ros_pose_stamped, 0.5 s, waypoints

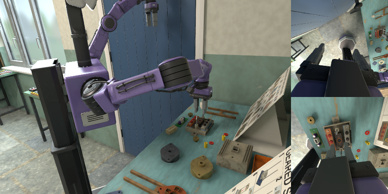R 542 -189 100, 0 0 -100, 57 -82 0, 30. L 508 300 503, 0 0 -100, 0 -100 0, 94. Base. Camera 25 -925 543, 29 88 -37, 94 -34 -8
right_pose: {position: {x: 0.5423, y: -0.1892, z: 0.1000}, orientation: {x: 0.954, y: 0.299, z: 0.000, w: 0.001}}
right_gripper: {position: 0.0303}
left_pose: {position: {x: 0.5081, y: 0.3000, z: 0.5032}, orientation: {x: -1.000, y: 0.000, z: -0.001, w: 0.000}}
left_gripper: {position: 0.0940}
base: {forward: 0.0000, left: 0.0000, turn_left: 0.000}

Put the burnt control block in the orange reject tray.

right_pose: {position: {x: 0.5419, y: -0.1890, z: 0.0498}, orientation: {x: 0.954, y: 0.299, z: 0.000, w: 0.000}}
left_pose: {position: {x: 0.5085, y: 0.2999, z: 0.5031}, orientation: {x: -1.000, y: 0.000, z: -0.001, w: 0.000}}
